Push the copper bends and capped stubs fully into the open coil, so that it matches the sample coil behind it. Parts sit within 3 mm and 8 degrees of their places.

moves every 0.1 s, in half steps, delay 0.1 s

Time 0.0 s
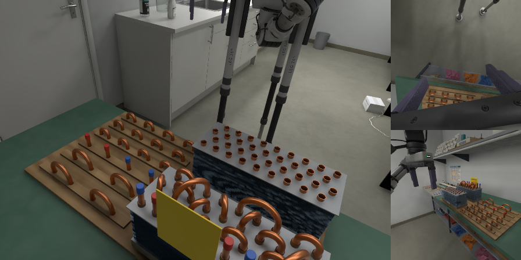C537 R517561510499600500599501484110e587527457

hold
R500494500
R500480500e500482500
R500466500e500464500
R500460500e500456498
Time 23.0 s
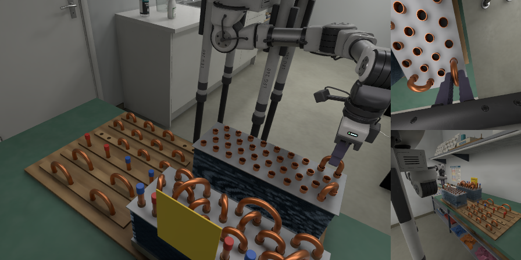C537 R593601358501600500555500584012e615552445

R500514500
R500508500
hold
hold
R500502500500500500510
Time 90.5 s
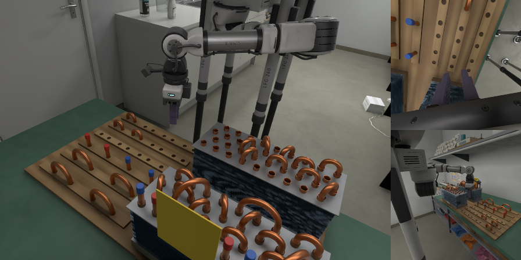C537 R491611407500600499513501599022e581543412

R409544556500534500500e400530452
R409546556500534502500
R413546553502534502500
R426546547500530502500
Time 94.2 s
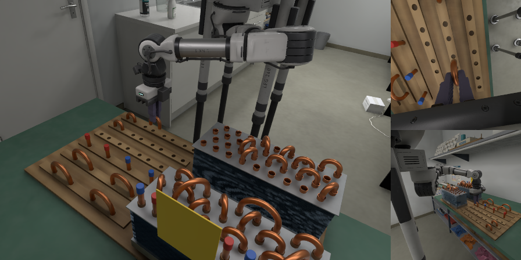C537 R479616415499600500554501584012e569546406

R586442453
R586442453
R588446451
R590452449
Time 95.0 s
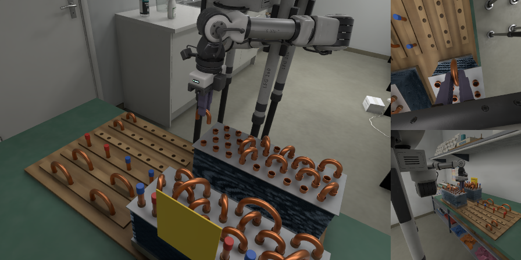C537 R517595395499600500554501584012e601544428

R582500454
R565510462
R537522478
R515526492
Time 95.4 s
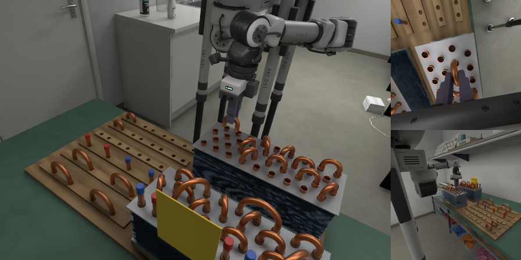C537 R534594385499600500554500584012e608547436

R502518498
hold
hold
hold
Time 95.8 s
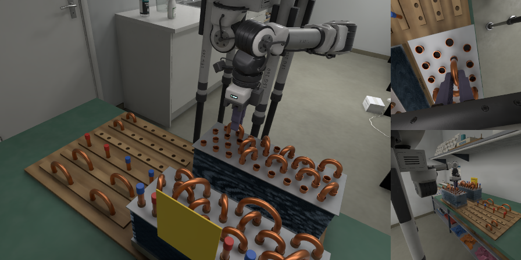C537 R536598384500600500554500584012e609549436

R498506500
R498514500
R498520500
R500520500
R500518500
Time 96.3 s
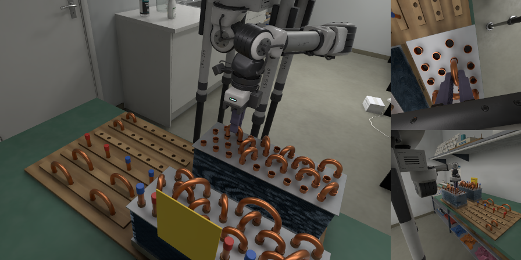C537 R536600384500600500554500584012e609550436

R500514500
R500508500
hold
hold
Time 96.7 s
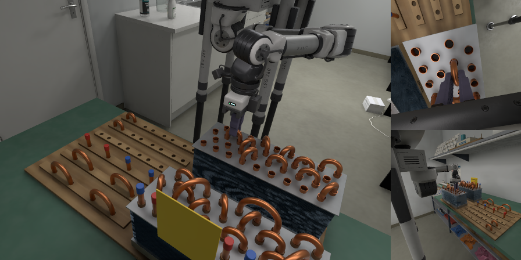C537 R536602384500600499554501584012e610551436

R500502500500500498510
hold
R500500500
hold
hold
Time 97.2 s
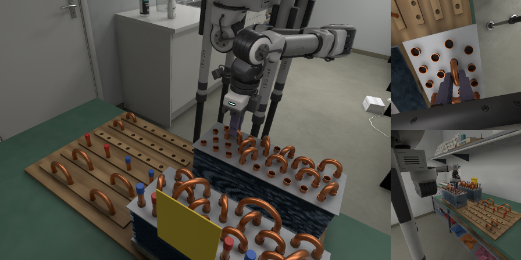C537 R536602384500600499554500584020e609551436

hold
R500500500
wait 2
R500482500
R498462502
R489448510
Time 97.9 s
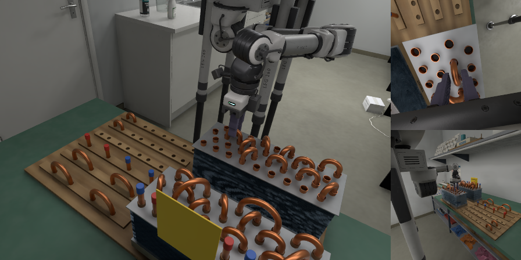C537 R536600384500600499554500584022e609549436

R477448520
R453468537
R431492554
R418516564
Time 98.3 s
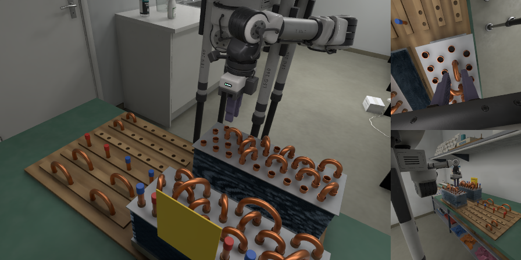C537 R531592388500600499554501584022e607545435

R417528567
R415536567
R415538567
R417540567
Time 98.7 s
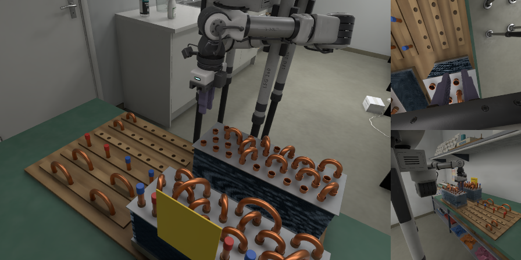C537 R513597402501600499554501584022e600543427

R417538567
R417538567
R414538565
R415538567
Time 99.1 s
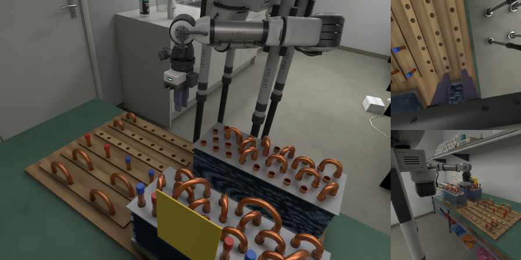C537 R493606417501600499554500584022e581541413

R417538567
R417538567
R416536565
R414536565
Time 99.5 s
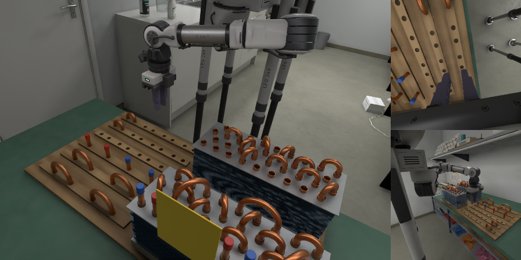C537 R478613430501600499554500584022e563541405

R414538565
R417540567
R420540562
R431542554
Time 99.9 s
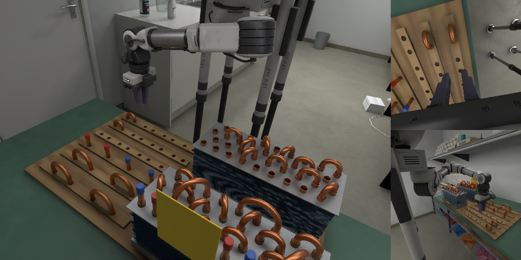C537 R458622445500600499554500584022e530544400

R446542542
R469538525
R489530510
R498518500
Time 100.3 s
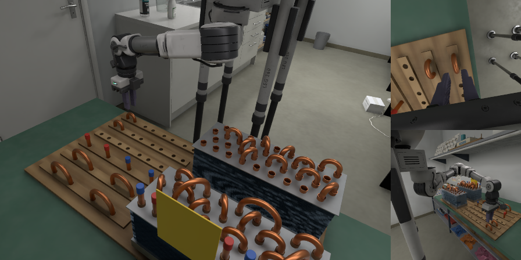C537 R449630453500600499554500584022e519548401

R500506500
hold
hold
R500514500502500502500
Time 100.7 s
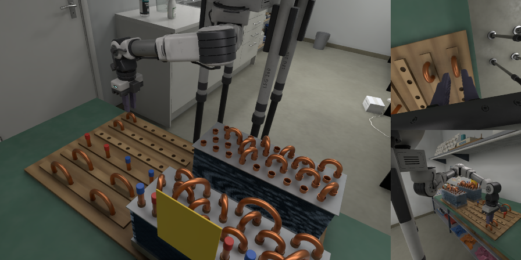C537 R448632453500600499554500584022e518549401

R500528500
R500534500
R500532500
R500524500
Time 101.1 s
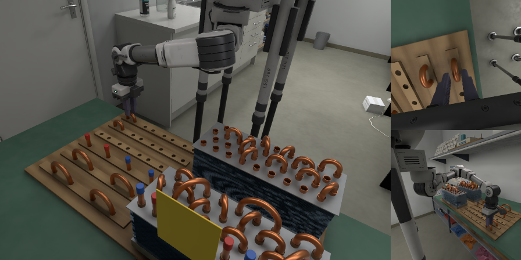C537 R448637453499600500555500584022e518552400

R500514500
hold
hold
R500500500500500500478
hold
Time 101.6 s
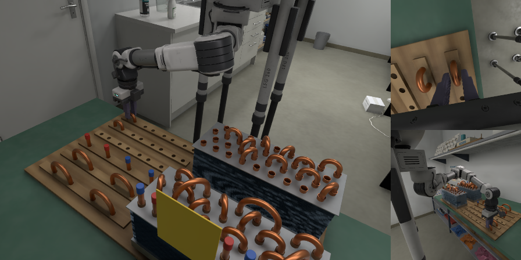C537 R448640453499600500554500584022e517554400

hold
hold
hold
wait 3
R500482498
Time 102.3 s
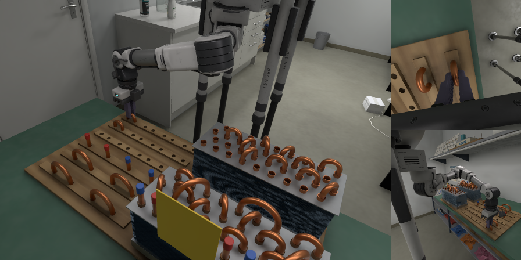C537 R448640453499600500555500584012e517554400

R504464497
R515452490
R530448482
R551446464
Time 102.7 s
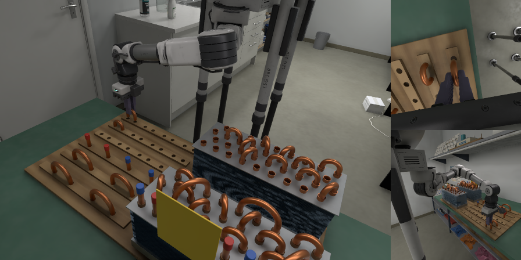C537 R449634452499600500554500584012e520550400

R570448453
R581452446
R583456445
R583458443
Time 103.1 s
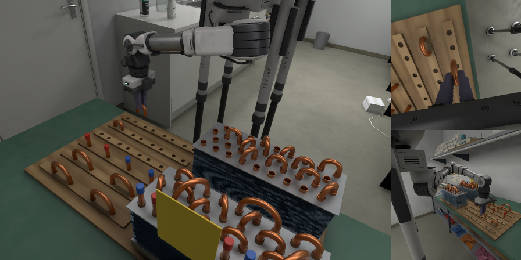C537 R465622441499600500554500584012e547542401

R583458443e621490529
R583458443
R585458445
R583458445
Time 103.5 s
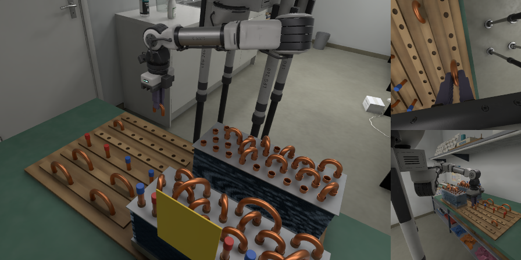C537 R480614431499600500555500584012e567540406

R583458443
R583458443
R583458443
R583460443
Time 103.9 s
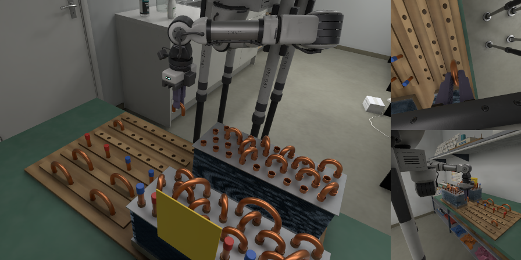C537 R498605419499600500554500584012e589540418

R585462443
R584466441498500498500
R584470441
R584478441
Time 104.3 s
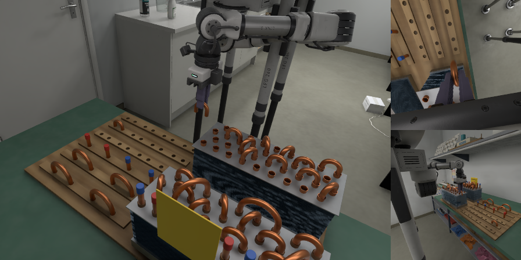C537 R518596406499600500555501584012e606543434

R583486443
R570496453
R553508464
R529520480
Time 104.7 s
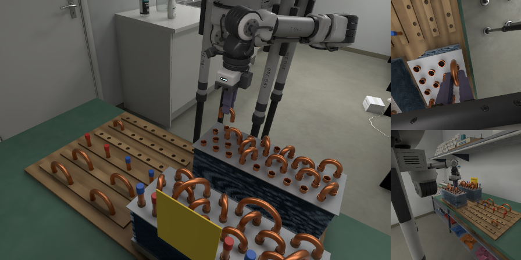C537 R533594396499600500555501584012e611545441

R511524492
R502516498
hold
hold
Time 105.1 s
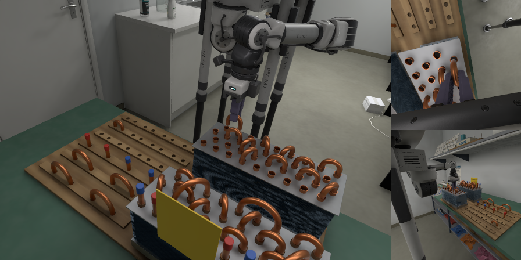C537 R537598393500600499555500584012e613548442

R498500500
R498502500
R500508500
R500514502
R500518502
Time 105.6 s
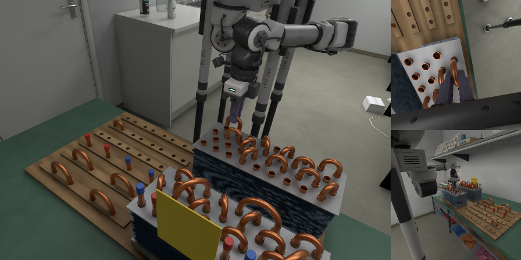C537 R537599393500600499554500584012e613548442

R500520500
R500518500
R500514500
hold
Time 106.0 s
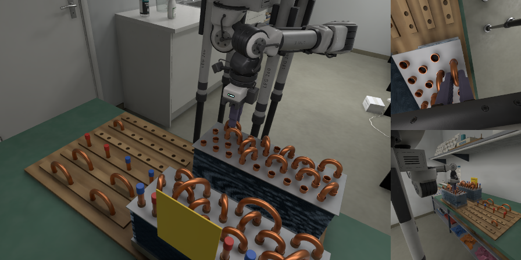C537 R537602394500600499554501584012e613550442

hold
R500504500500500500510
R500502500
R500500500
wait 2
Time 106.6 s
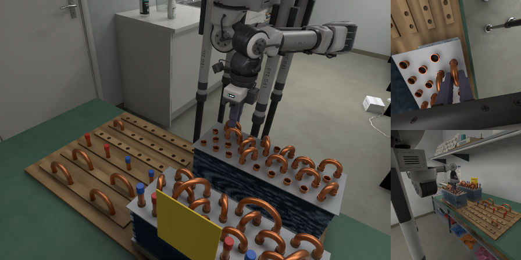C537 R537602394500600499554501584022e613550442

hold
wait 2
R500482500
R498464500
R489452506
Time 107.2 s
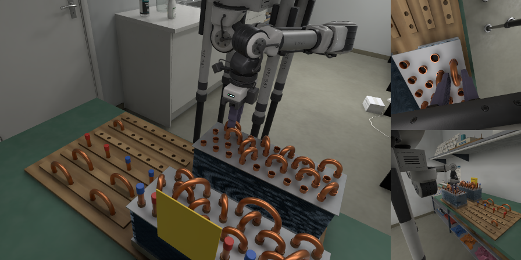C537 R537601394500600499554501584022e613550442

R473454512
R447474524
R424496535
R409518544
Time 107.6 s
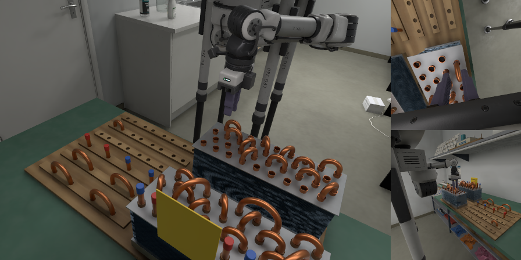C537 R531593396500600499554501584022e610544439

R405528544
R405534544
R407536544
R408538546
